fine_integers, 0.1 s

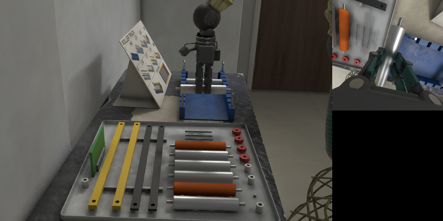R 579 -159 908, 0 1 -100, -5 -100 -1, 31. Base. Camera 720 989 1335, -1 -91 -41, -100 1 1
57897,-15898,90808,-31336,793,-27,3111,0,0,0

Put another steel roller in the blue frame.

57178,-21323,91086,-31412,814,-22,30,-4,0,-2
